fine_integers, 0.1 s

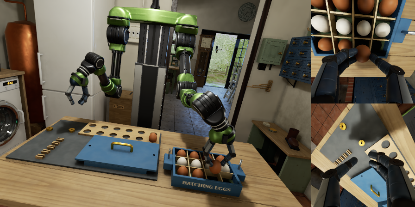R 467 -303 180, 11 -8 -99, -82 56 -14, 25, tips 0 -22 145, 12 20 146, -12 20 146. L 705 376 112, 0 7 -100, 1 100 7, 27, tips 0 23 145, 12 -21 146, -12 -22 147. Base. Camera 1276 152 501, -95 -6 -32, -10 99 12
46726,-30321,17982,-14376,27148,-1935,2524,0,-2185,14524,1152,2048,14636,-1151,2049,14637,70468,37634,11229,-86,-31393,-1054,2693,0,2256,14510,1152,-2108,14626,-1151,-2185,14665,0,0,0

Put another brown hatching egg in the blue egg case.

46745,-30318,17985,-14375,27147,-1928,2529,0,-2211,14531,1152,2052,14608,-1151,2053,14608,70529,37530,10228,-82,-31464,-1093,1237,0,1464,14304,1152,-1556,14434,-1152,-1497,14460,0,13,1
